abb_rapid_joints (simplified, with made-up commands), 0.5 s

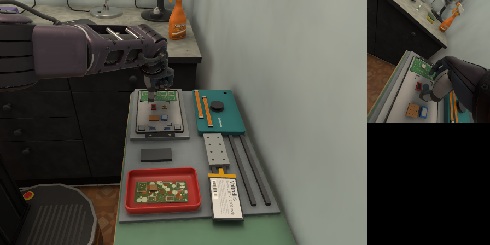R joints 96 37 -109 92 114 -41 -33, 518 -44 934, 1 -1 -100, 24 97 -1, 15, tips 14 20 90, 14 58 92, 6 37 62, -8 34 55, -18 32 50. Torso joints 652. Base. Camera 520 -646 1317, 10 78 -61, 99 -9 5
MoveAbsJ [96.3,36.7,-109.4,92.3,113.6,-41.2,-32.5], v10, fine, tool0;
g_MoveTo 14.9;
Set_thumb [14.4,19.9,90.4];
Set_index [14.4,58.3,91.8];
Set_middle [5.6,36.5,62.2];
Set_ring [-8.5,34.0,55.3];
Set_little [-18.0,32.4,50.4];
Set_torso [651.6];
Set_base [0.0,0.0,0.0];

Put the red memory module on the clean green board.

MoveAbsJ [91.7,35.6,-102.5,84.8,121.3,-53.6,-53.7], v60, fine, tool0;
g_MoveTo 15.0;
Set_thumb [14.4,19.7,90.4];
Set_middle [5.5,36.6,62.0];
Set_ring [-8.5,34.3,54.9];
Set_little [-17.8,32.3,50.5];
Set_base [-0.2,0.2,0.0];
